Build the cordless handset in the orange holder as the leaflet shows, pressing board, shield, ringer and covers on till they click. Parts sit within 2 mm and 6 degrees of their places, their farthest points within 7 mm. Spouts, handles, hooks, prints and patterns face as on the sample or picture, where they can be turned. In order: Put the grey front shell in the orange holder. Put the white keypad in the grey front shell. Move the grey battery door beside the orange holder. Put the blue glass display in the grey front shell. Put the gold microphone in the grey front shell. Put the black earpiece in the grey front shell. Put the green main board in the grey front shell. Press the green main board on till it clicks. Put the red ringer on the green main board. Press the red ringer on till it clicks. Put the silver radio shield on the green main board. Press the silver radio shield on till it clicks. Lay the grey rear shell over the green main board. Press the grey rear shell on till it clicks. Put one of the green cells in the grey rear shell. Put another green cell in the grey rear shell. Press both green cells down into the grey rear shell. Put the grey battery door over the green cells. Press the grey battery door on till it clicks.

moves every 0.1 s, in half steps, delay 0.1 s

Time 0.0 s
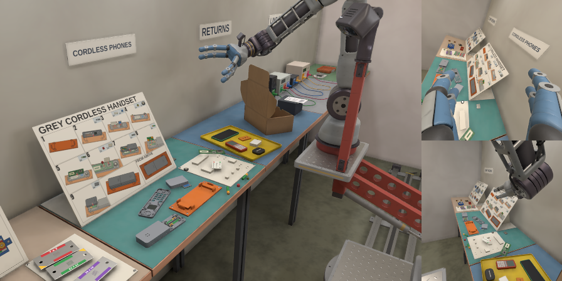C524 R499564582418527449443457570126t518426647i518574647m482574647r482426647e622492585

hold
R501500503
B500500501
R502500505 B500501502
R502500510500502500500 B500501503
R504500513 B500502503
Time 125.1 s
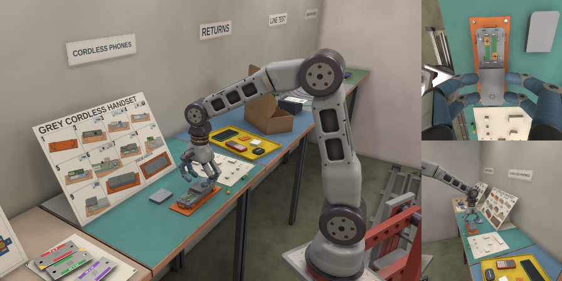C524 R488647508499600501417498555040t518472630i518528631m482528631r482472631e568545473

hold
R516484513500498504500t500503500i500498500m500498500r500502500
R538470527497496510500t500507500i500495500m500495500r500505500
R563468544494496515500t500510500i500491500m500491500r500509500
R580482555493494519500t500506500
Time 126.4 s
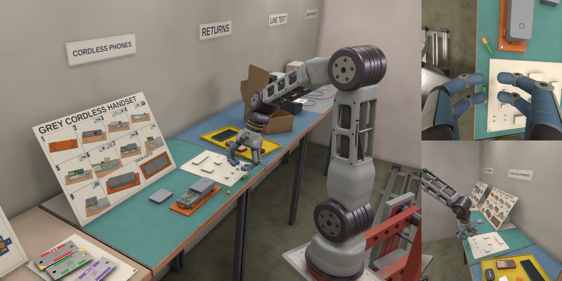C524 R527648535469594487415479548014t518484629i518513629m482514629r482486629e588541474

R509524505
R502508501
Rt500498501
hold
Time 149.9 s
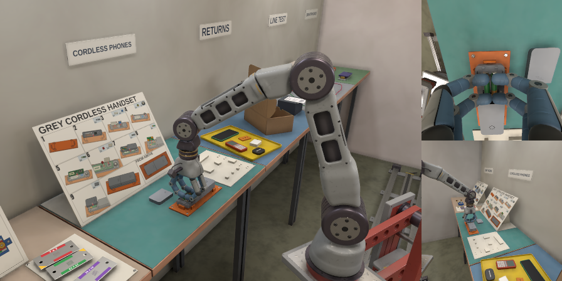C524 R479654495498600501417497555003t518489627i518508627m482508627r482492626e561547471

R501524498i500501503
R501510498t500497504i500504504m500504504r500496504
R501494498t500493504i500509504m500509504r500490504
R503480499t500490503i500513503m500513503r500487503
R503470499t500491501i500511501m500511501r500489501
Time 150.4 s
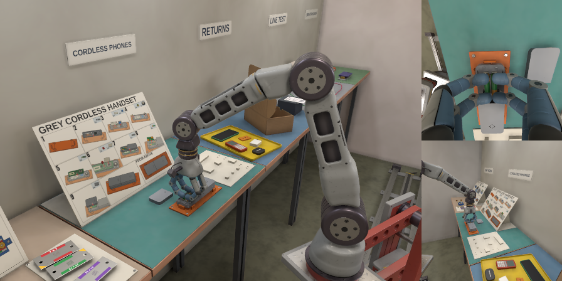C524 R479652495499600501417498555011t518485630i518512630m482512630r482487630e562546471

R500470500t500495500r500494500
hold
R500494500
hold
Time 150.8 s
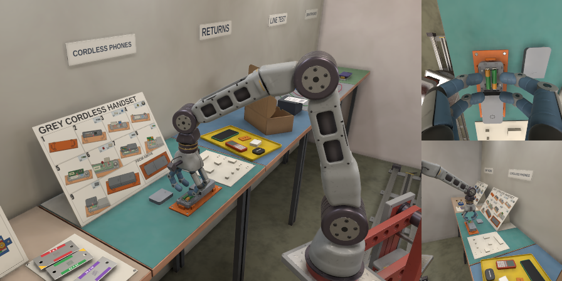C524 R479648495498600501417498556026t518479631i518521631m482521631r482479630e563546470

hold
hold
R478490507t500498500i500503500m500503500r500497500
R455480517t500494500i500506500m500506500r500493500
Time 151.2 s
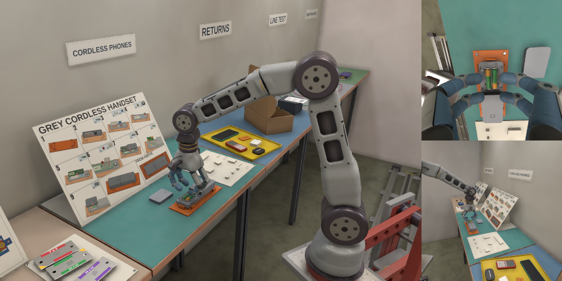C524 R478647495498600501417498556027t518478631i518521631m482521631r482479630e563546470

R430488527t500491500i500509500m500509500r500490500
R416502531t500489503i500511503m500511503r500489503
R415522528t500491506i500511507m500511507r500489507
R429534524i500508506m500508506
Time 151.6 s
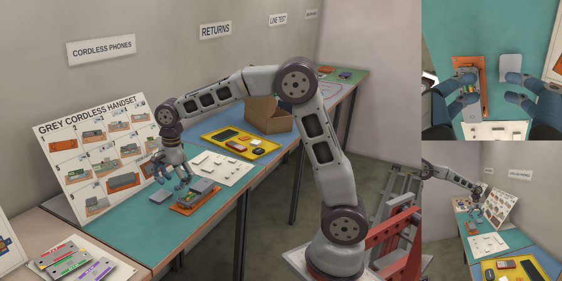C524 R462647501499600501417498556050t518467634i518533634m482533634r482467633e548552475

R453540516
R478534509
R492520503
Rt500500499
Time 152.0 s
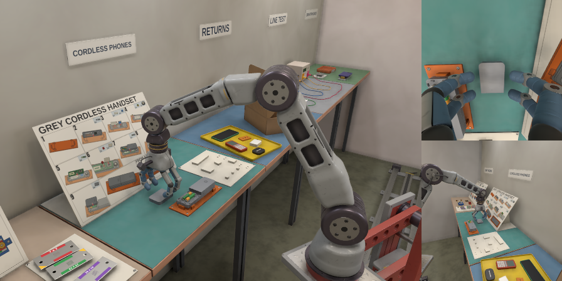C524 R455654503499600501417498556057t518465637i518537637m482537637r482463637e541557477

Rt500499500
hold
Rt500499501
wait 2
R500516500
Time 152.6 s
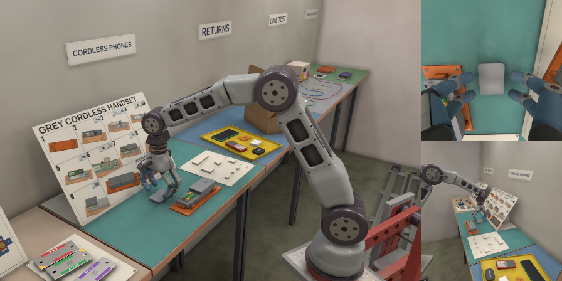C524 R455654503499600501417498556058t518463637i518537637m482537637r482463637e541557477

R500530500
R500530500
R500520500
hold
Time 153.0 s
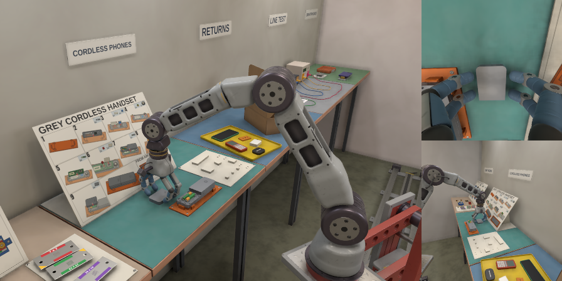C524 R455659503499600501417498556058t518463637i518537637m482537637r482463637e539558478

R500504500
hold
hold
R500506500t500503495i500496495m500496495r500504495
R500510500t500505493i500495493m500495493r500505493
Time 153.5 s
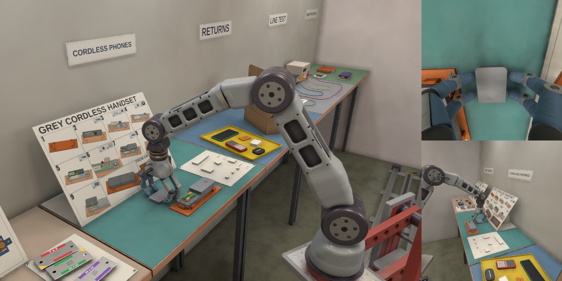C524 R455660503498600501417498556056t518464636i518536636m482536636r482464637e539558478

R500508500i500495494m500495494r500505494
Ri500496497m500496497r500504497
Rt500500503i500498500m500498500r500502500
Rt500500505i500495500m500495500r500505500
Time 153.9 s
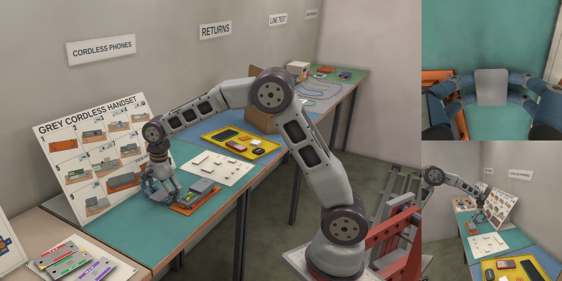C524 R455661503499600501417498556049t518467631i518532631m482532631r482468631e539558478

Rt500504504i500492499m500492499r500508499
Rt500505501i500492498m500492498r500509498
hold
R500500500t500505499
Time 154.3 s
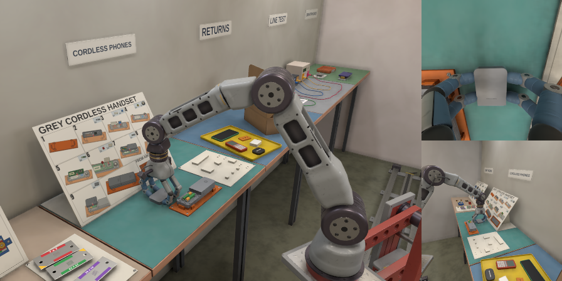C524 R455661503499600501417498555047t518467635i518530631m482530631r482468632e539558478

R503482499m500494499
R511460497
R528442490
R548440482
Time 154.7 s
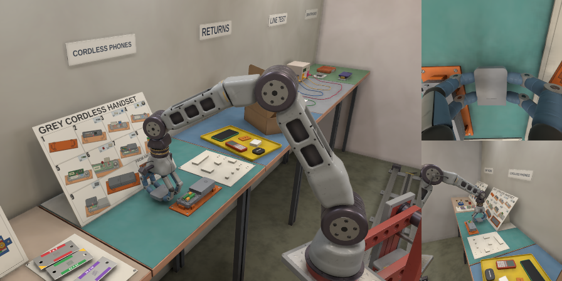C524 R458653502498600501417498556047t518468635i518530631m482531631r482468632e544555476

R566452473
R576472472
R573494472
R562510476
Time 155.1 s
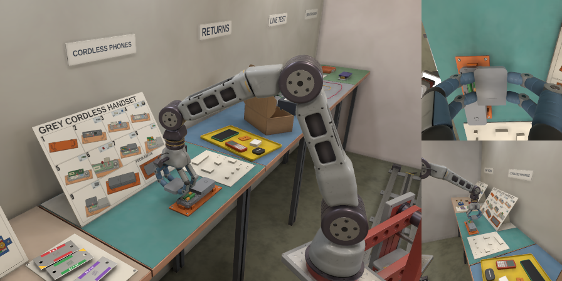C524 R472647497498600502417497556047t518468635i518530631m482531631r482468632e558548472

R543520482
R523522490
R509516496
Rt500505498i500494499
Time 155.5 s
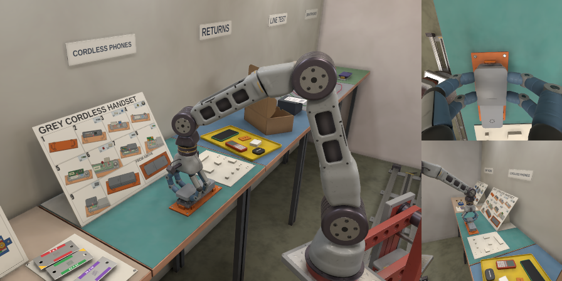C524 R479651494498600501417498556047t518468635i518530631m482531631r482468632e562546470

hold
R500500500
hold
hold
R500504500496500500500
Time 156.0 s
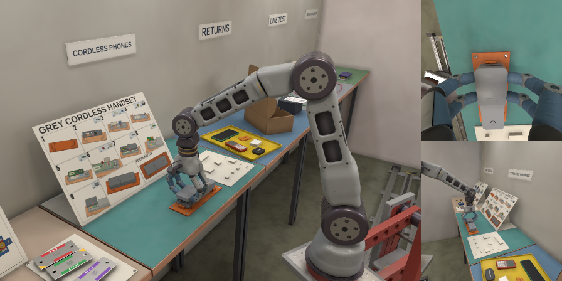C524 R479651494498600501417498556047t518468634i518531632m482531632r482468632e562546470

R499506502491500500500
R499508502
R501508503
R502510501
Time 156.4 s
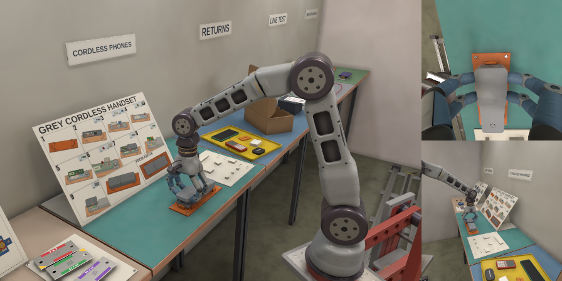C524 R479652494499600497417500556047t518468634i518531632m482531632r482468632e561547471

R501510503
hold
hold
hold
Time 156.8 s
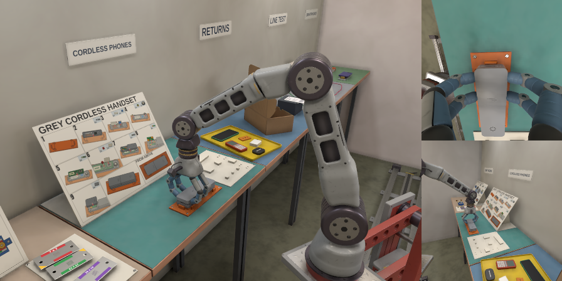C524 R479654495499600497417500556047t518468634i518531632m482531632r482468632e561547472

R500502500t500503499i500496499m500497500r500504499
Rt500501500i500499500m500499500r500501500
Rt500499501i500500501m500500501r500499501
Ri500501502m500501502r500499502
Rt500499502i500501503r500499503
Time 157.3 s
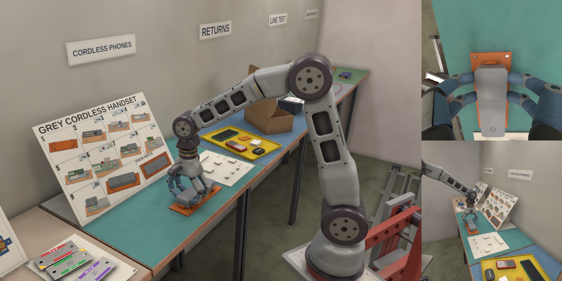C524 R479654495499600498417500556049t518467635i518532633m482532632r482467633e561547472

R500500500t500499502i500501503m500501503r500499503
R500490500t500495506i500504506m500504506r500497506
R500480500i500503504m500503505
R500472500t500497503i500503503m500503504r500497503
R500474500t500499500i500502501m500502501
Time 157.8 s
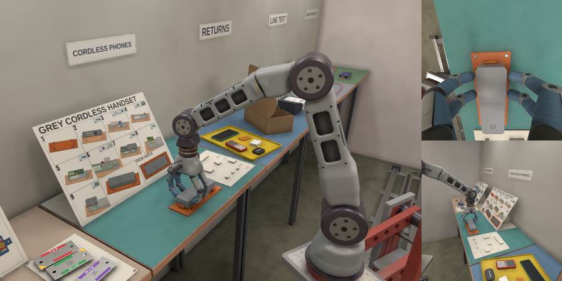C524 R479651495499600498417500556058t518462641i518536639m482536639r482463639e562546471

R500484500t500500498
Rr500499500
Ri500501500m500501500
hold
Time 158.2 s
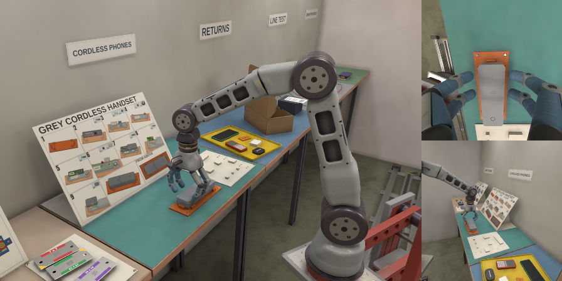C524 R479648495499600498417500556060t518462639i518538640m482538639r482462639e563546471

hold
R500502500t500503495i500497495m500497495r500503495
R500504500t500507491i500494491m500493491r500506491
R500506500502500501500t500509492i500491492m500491492r500509492
R502506501t500509495i500490495m500490495r500510495
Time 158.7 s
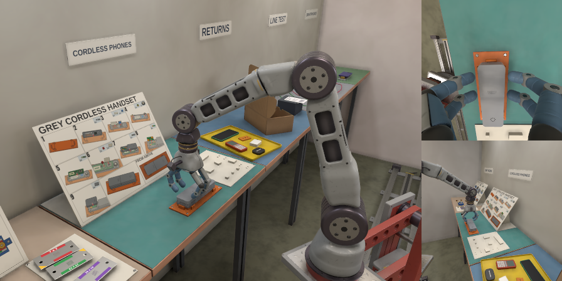C524 R479649495498600498417500556047t518469632i518532632m482531632r482468632e563546471

R502506501503500499500i500496499m500497499r500504499
R500506500503500499500t500503500i500496500m500496500r500504500
R498506499t500502500i500497500m500497500r500503500
R500504500502500501500t500492504i500498499m500498499r500502499
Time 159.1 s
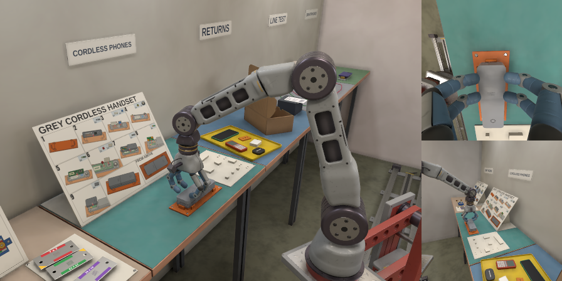C524 R479650495499600499417499556036t518474630i518526631m482526631r482474631e562546471

R500504500t500502500i500498500m500498500r500502500
R500506500503498499500i500499500
R500508500
R500512500502500501500
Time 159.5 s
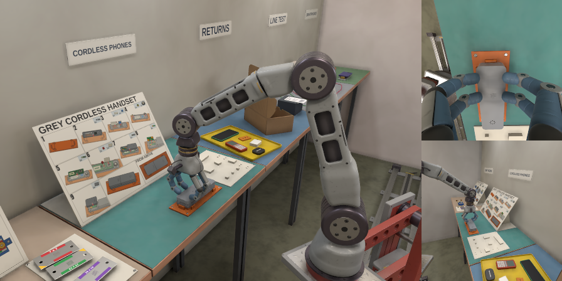C524 R479651495499600501416498555033t518476631i518524631m482524631r482476631e562546471

R500516500
R500524500
R500534500
R502542501t500500501i500499501m500499501r500501501
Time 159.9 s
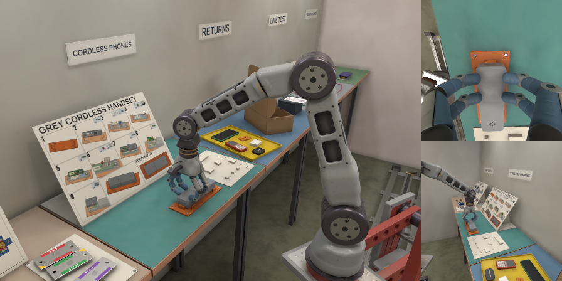C524 R479652495498600502416497555032t518475629i518524629m482524629r482475629e562546471

R501542498t500500501
hold
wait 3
R503516499i500500502m500500502r500501503
R503496499t500499503i500502502m500502502r500500503
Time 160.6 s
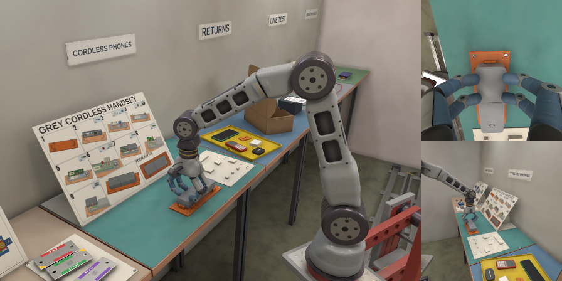C524 R479653495498600501416497555032t518475629i518524629m482524629r482475628e562546471

R501478498t500497502i500504502m500504502r500498502
R500464500i500504501m500504501r500496501
R500472500
Rr500498500
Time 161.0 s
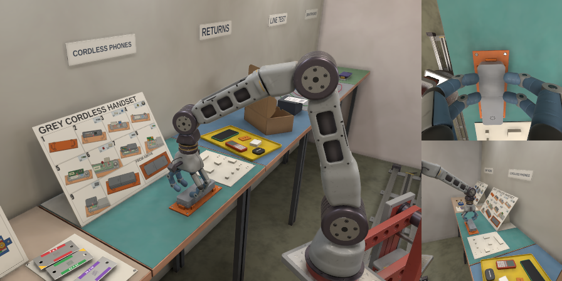C524 R479647495498600501417498555039t518473631i518527631m482527630r482473630e564546470

R500498500
hold
hold
hold
R502476501t500497500i500503500m500503500r500497500
